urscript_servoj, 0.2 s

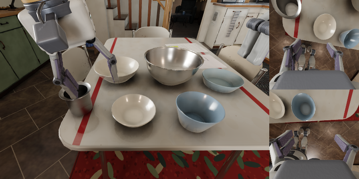R joints 169 45 73 92 128 110 -132, 378 -240 267, 0 0 -100, 0 -100 0, 120. L joints 157 39 83 107 -60 -87 87, 391 106 203, 16 -15 -98, 30 -93 19, 80. Torso joints 351. Camera 165 5 358, 79 4 -61, 6 -100 0
servoj([2.9476, 0.7871, 1.2682, 1.5978, 2.2255, 1.9194, -2.3120]) # right
rq_move(0) # right
servoj([2.7319, 0.6720, 1.4531, 1.8675, -1.0424, -1.5208, 1.5262]) # left
rq_move(85) # left
set_torso([0.351])

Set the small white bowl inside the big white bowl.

servoj([2.9500, 0.7844, 1.2692, 1.5943, 2.2257, 1.9221, -2.3124]) # right
servoj([2.6789, 0.8154, 1.3895, 2.1147, -1.2188, -1.2759, 1.8307]) # left
rq_move(170) # left
